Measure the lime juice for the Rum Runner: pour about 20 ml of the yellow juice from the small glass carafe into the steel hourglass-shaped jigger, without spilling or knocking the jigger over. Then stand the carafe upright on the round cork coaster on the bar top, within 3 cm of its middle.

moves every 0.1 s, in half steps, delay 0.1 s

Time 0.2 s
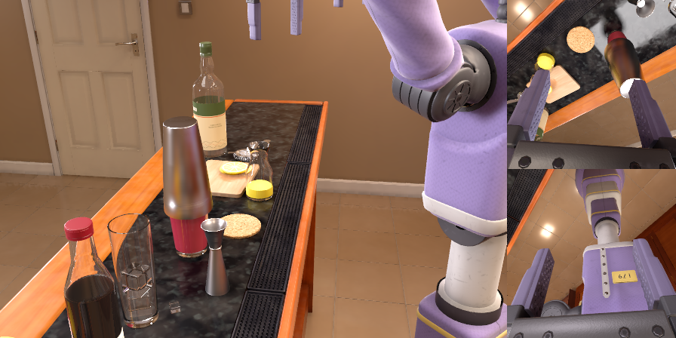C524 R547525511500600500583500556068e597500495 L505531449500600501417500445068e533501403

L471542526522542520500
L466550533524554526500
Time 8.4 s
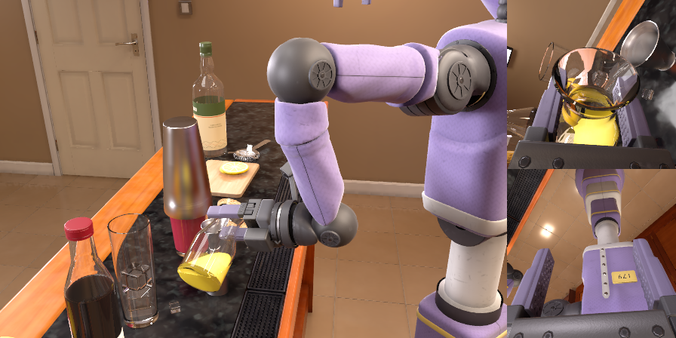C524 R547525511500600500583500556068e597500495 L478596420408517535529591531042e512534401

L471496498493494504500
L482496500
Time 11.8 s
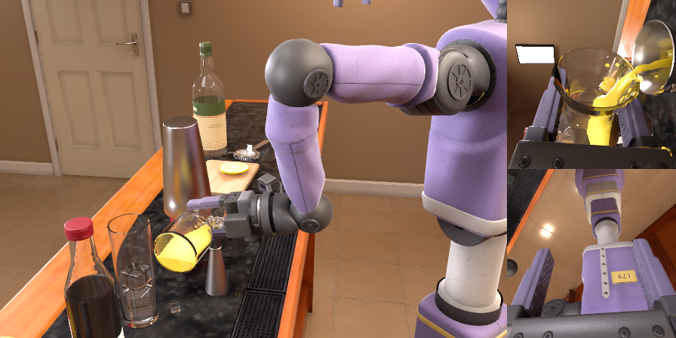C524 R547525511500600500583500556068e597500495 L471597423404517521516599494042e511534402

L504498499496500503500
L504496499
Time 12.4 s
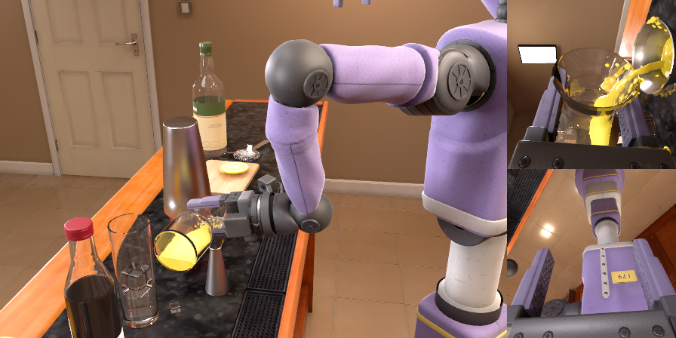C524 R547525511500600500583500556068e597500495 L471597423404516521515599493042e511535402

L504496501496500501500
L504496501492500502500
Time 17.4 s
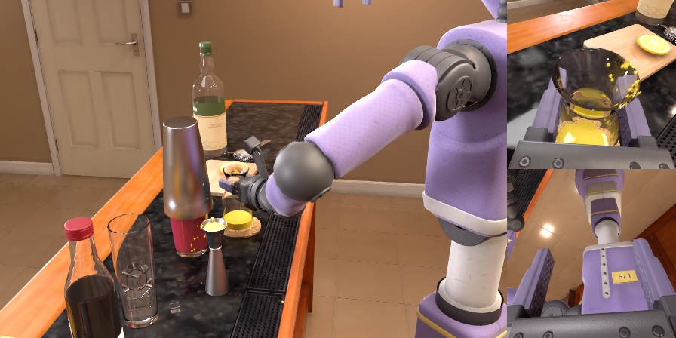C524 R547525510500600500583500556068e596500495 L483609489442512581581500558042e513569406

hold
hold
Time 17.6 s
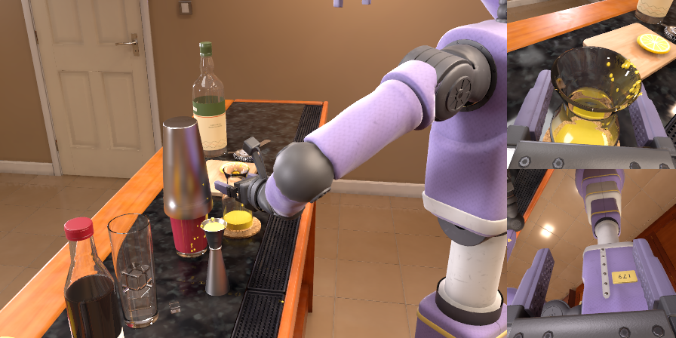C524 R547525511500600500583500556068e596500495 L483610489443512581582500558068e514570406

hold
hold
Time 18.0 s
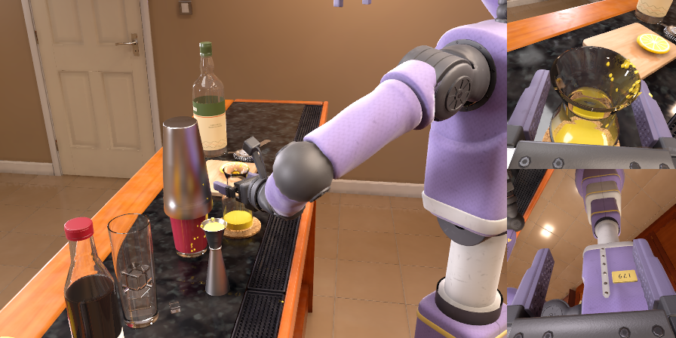C524 R547525511500600500583500556068e597500495 L484610489443512581582500558068e513569406

hold
L515494485
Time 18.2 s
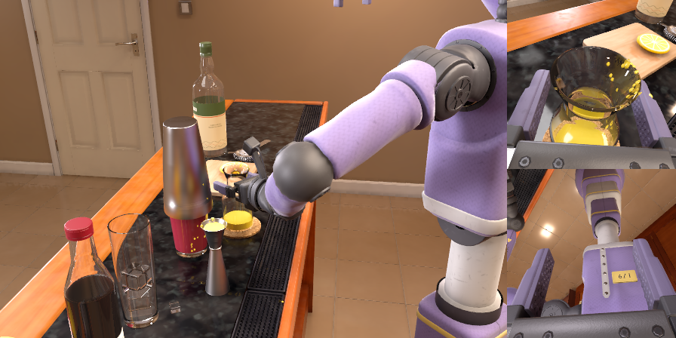C524 R547525511500600500583500556068e597500495 L483610489443512581582500558068e513569406

L528492468
L541486449
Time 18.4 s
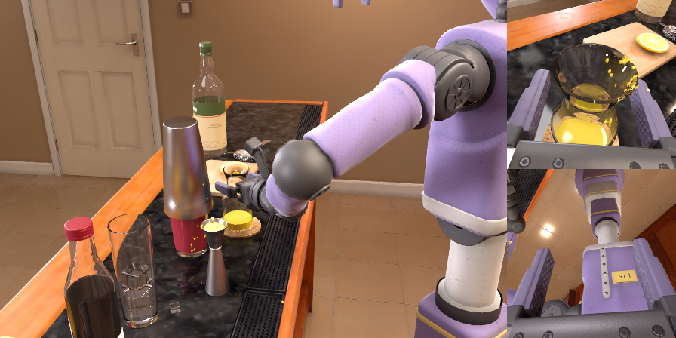C524 R547525511500600500583500556068e597500495 L485609487443512581582500558068e513568405

L550482437
L549482439
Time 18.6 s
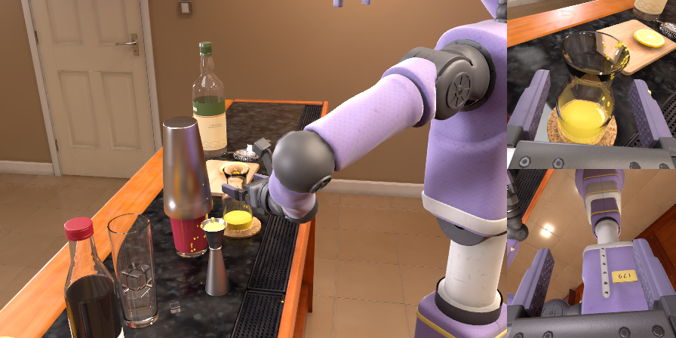C524 R547525511500600500583500556068e597500495 L490607480443512581582500558068e513564402

L538484454
L522490475
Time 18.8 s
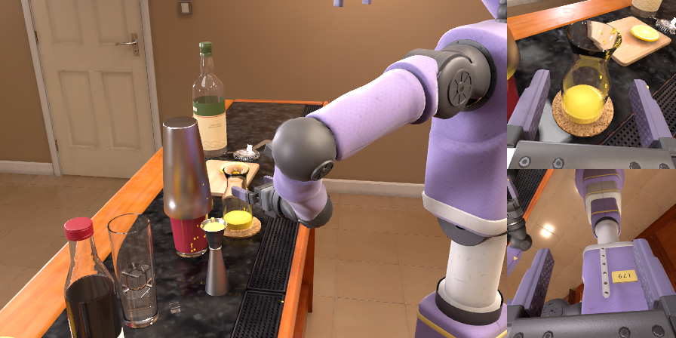C524 R547525510500600500583500556068e597500495 L494606474443513581582500558068e513559400

hold
L504498499
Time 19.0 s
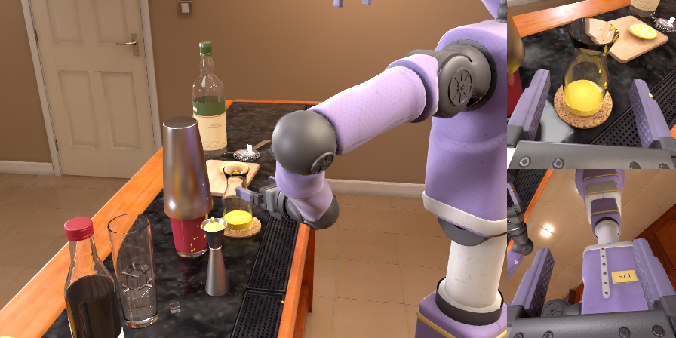C524 R547525511500600500583500556068e597500495 L496605472443512581582500558068e513556399

hold
hold
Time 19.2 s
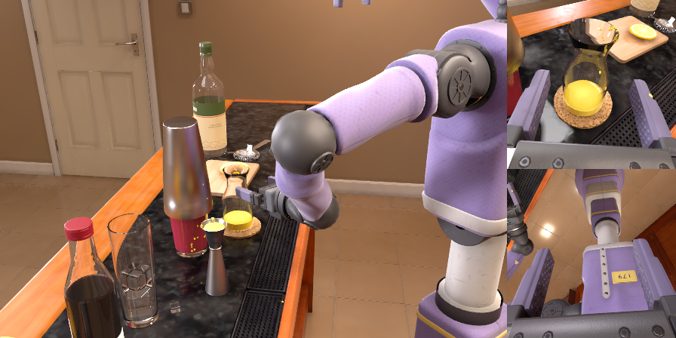C524 R547525511500600500583500556068e597500495 L495605472443512581582500558068e513556399

hold
hold
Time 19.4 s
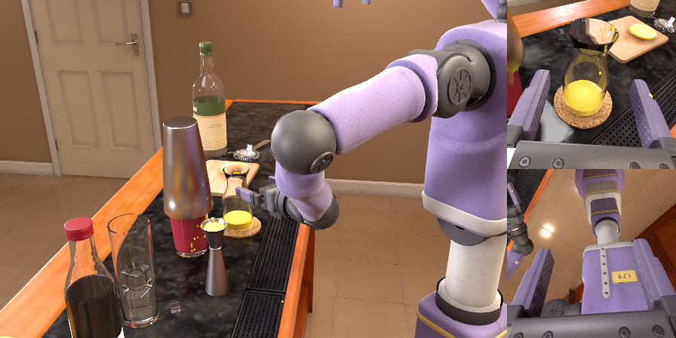C524 R547525511500600500583500556068e597500495 L496605472443512581582500558068e513556399

L506498499
hold
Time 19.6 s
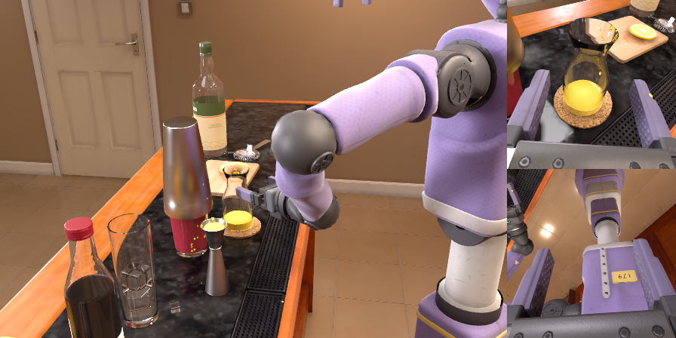C524 R547525511500600500583500556068e597500495 L496605472443512581582500558068e513556399

hold
hold
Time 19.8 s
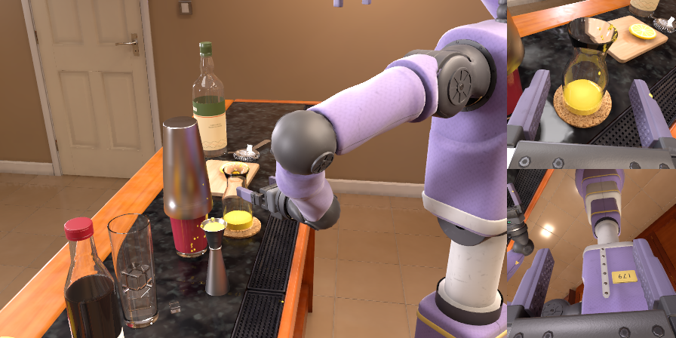C524 R547525511500600500583500556068e597500495 L496605472443512581582500558068e513556399

hold
hold
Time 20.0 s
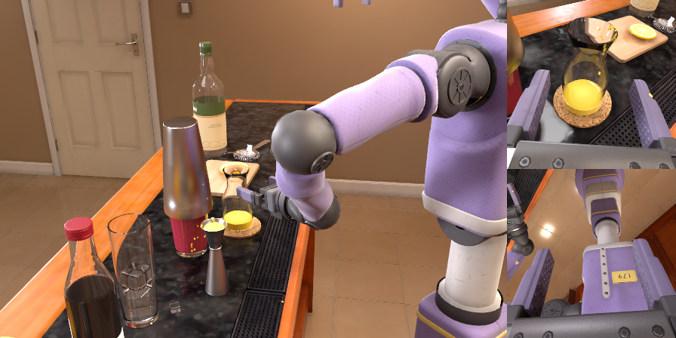C524 R547525511500600500583500556068e597500495 L496605472443512581582500558068e513556399

hold
hold
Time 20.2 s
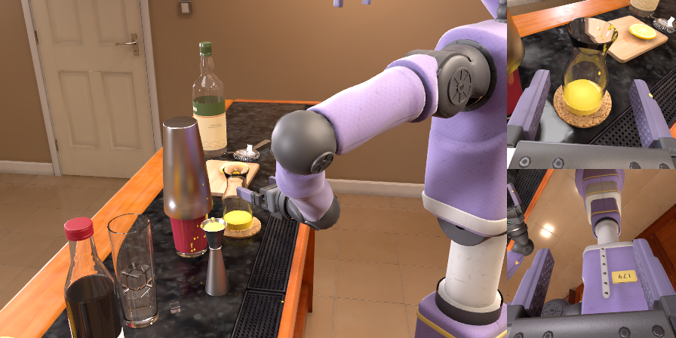C524 R547525511500600500583500556068e597500495 L496605472443512581582500558068e513556399

hold
hold
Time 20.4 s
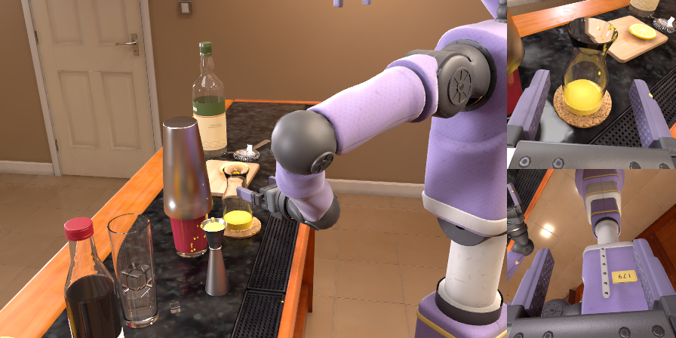C524 R547525511500600500583500556068e597500495 L496605472443512581582500558068e513556399

hold
hold
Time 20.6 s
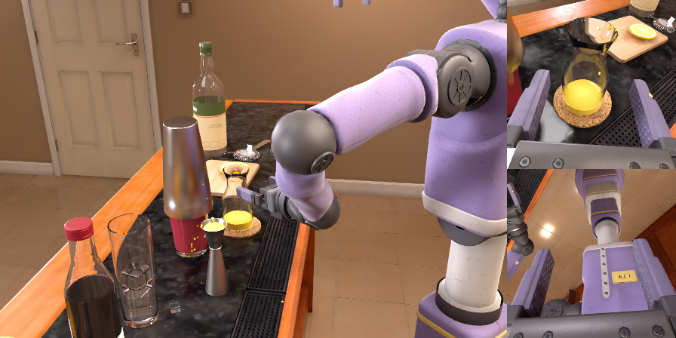C524 R547525511500600500583500556068e597500495 L496605472443512581582500558068e513556399

hold
hold
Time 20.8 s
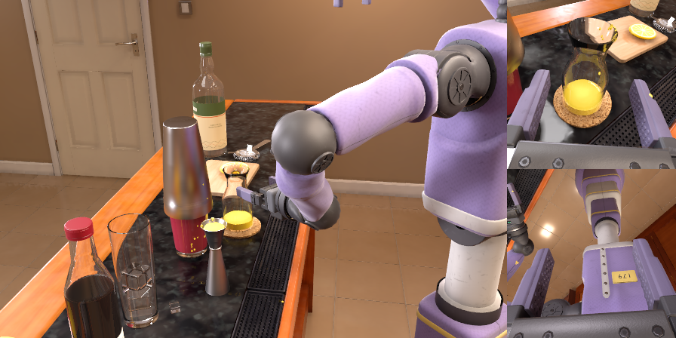C524 R547525511500600500583500556068e597500495 L496605472443512581582500558068e513556399

hold
hold
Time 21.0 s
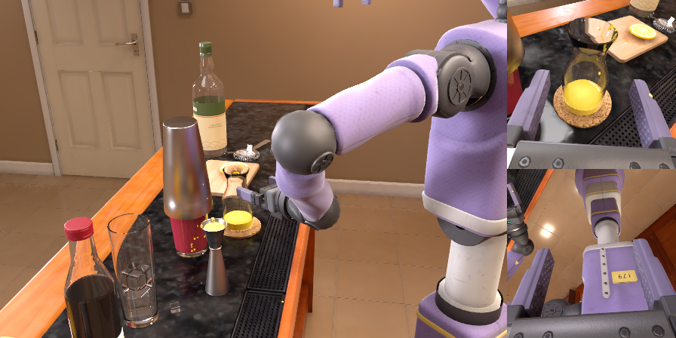C524 R547525511500600500583500556068e597500495 L496605472443512581582500558068e513556399

done
